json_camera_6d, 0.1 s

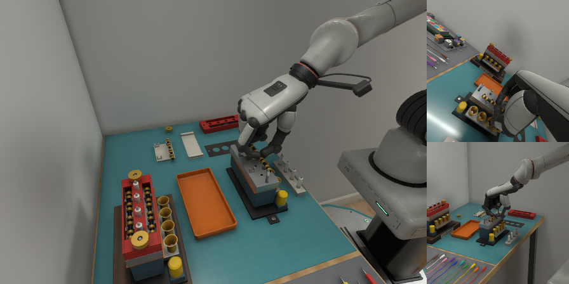R 106 37 570, -9 83 55, -93 12 -33, 0, tips 25 56 155, 26 77 157, 9 64 90, -14 61 80, -31 59 73. Base. Camera 462, 1 -81 -59
{"arm": {"position": [0.106, 0.037, 0.570], "rotation": [0.345, 0.545, -0.764, -0.934, 0.123, -0.335], "gripper": 0.000, "thumb": [0.025, 0.056, 0.155], "index": [0.026, 0.077, 0.157], "middle": [0.009, 0.064, 0.090], "ring": [-0.014, 0.061, 0.080], "little": [-0.031, 0.059, 0.073]}, "base": [0.000, 0.000, 0.000]}

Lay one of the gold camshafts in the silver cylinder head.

{"arm": {"position": [0.106, 0.042, 0.573], "rotation": [0.345, 0.545, -0.764, -0.935, 0.122, -0.334], "gripper": 0.000, "thumb": [0.024, 0.060, 0.153], "index": [0.027, 0.073, 0.154], "middle": [0.009, 0.064, 0.090], "ring": [-0.014, 0.061, 0.079], "little": [-0.031, 0.059, 0.073]}, "base": [0.000, 0.000, 0.000]}
